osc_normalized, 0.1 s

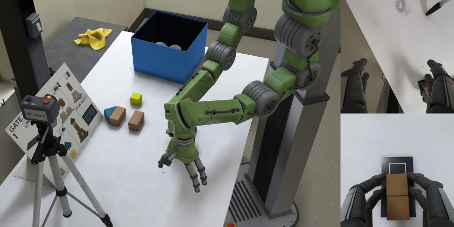R 348 -50 38, -25 -35 -90, -82 58 0, 41, tips 18 -30 147, 18 28 147, -18 28 147, -18 -28 147. L 479 313 249, 0 0 -100, 54 -84 0, 126, tips 18 74 147, 18 -74 147, -18 -74 147, -18 74 147. Base. Camera 786 1124 1297, -23 -70 -67, -95 30 1

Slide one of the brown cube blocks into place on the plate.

[0.000, 0.000, 0.000, 0.000, 0.000, 0.000, 0.60, 0.000, 0.000, 0.000, 0.000, 0.000, 0.000, 0.000, 0.000, 0.000, 0.000, 0.000, 0.000, 0.000, 0.000, 0.000, 0.000, 0.000, 0.000, -1.00, 0.000, 0.000, 0.000, 0.000, 0.000, 0.000, 0.000, 0.000, 0.000, 0.000, 0.000, 0.000, 0.000, 0.000, 0.000]
